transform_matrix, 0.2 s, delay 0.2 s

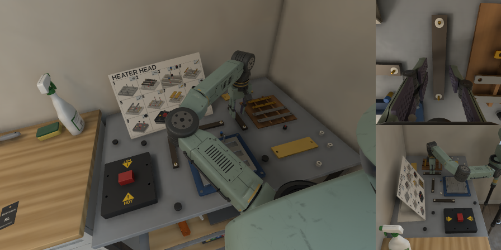R 742 -121 894, -1 0 -100, 0 -100 0, 36. Base. Camera 160 205 1459, 71 -10 -69, -25 -96 -11
matrix: 1.000 -0.001 -0.005 0.742 -0.001 -1.000 0.002 -0.121 -0.005 -0.002 -1.000 0.894; gripper: 0.036
base: 0.000 0.000 0.000

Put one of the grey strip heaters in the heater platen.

matrix: 1.000 0.000 -0.001 0.742 0.000 -1.000 0.001 -0.122 -0.001 -0.001 -1.000 0.884
